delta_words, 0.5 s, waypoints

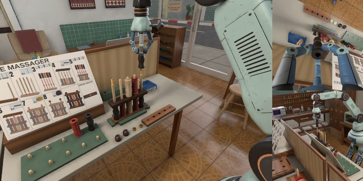R 20 190 658, 0 100 -1, -89 -1 -46, 28, tips 0 -21 146, 19 11 146, -19 11 146. Base. Camera 1360, -1 53 85, 100 2 0

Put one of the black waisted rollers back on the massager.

R down 14 away 1 tipaway 0 close 15t500511496i486491493m515492492 B500500500
